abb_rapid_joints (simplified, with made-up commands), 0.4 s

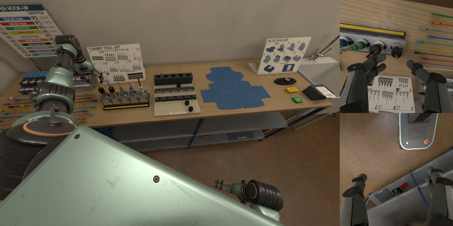R joints -36 10 135 8 -98 -83, 227 -257 47, 1 0 -100, 1 100 0, 126, tips 0 -75 146, 12 74 147, -12 74 147. L joints 37 59 50 44 -101 -90, 442 711 232, 0 0 -100, -56 83 0, 45, tips 0 31 145, 12 -30 147, -12 -30 146. Torso joints 869. Base. Head 24 57. Camera 116 31 737, 50 23 -84, 41 -91 0
T_ROB_R: MoveAbsJ [-36.0,10.1,134.8,8.2,-97.7,-82.5], v10, fine, tool0;
T_ROB_R: g_MoveTo 126.1;
T_ROB_R: Set_thumb [0.0,-74.9,145.6];
T_ROB_R: Set_index [11.5,73.8,146.7];
T_ROB_R: Set_middle [-11.5,73.8,146.7];
T_ROB_L: MoveAbsJ [37.2,59.3,49.8,44.2,-101.0,-90.2], v10, fine, tool0;
T_ROB_L: g_MoveTo 44.7;
T_ROB_L: Set_thumb [0.0,31.5,145.2];
T_ROB_L: Set_index [11.5,-30.4,147.2];
T_ROB_L: Set_middle [-11.5,-30.3,146.2];
Set_torso [868.8];
Set_base [0.0,0.0,0.0];
Set_head [24.3,56.7];

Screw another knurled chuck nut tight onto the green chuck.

T_ROB_R: Set_index [11.5,73.6,146.8];
T_ROB_R: Set_middle [-11.5,73.6,146.8];
T_ROB_L: MoveAbsJ [37.7,59.1,49.1,43.9,-100.9,-40.6], v10, fine, tool0;
T_ROB_L: Set_thumb [0.0,31.3,145.2];
T_ROB_L: Set_index [11.5,-30.5,147.1];
T_ROB_L: Set_middle [-11.5,-30.5,146.2];
Set_base [0.0,-0.1,0.0];
Set_head [24.2,56.7];
